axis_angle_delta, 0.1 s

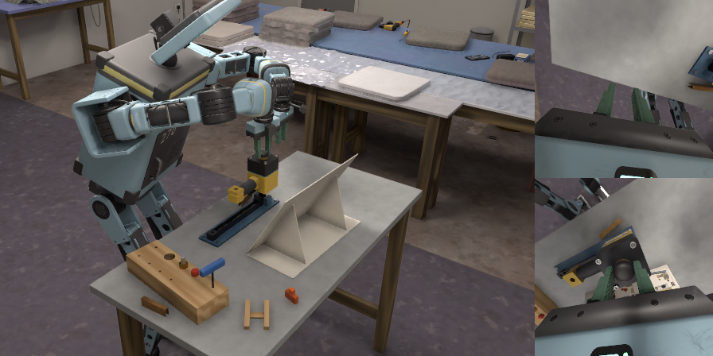R 387 84 205, 1 1 -100, 46 89 1, 34. L 361 338 145, 1 0 -100, -16 -99 0, 29. Base. Camera 997 -1499 1042, -31 82 -48, 93 36 2

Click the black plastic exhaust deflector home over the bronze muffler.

right position: 0.0 0.0 0.2; rotation: -0.56 0.73 0.40 0.3; gripper: 2.6
left position: 0.0 0.0 0.0
base: 0.0 0.0 0.0
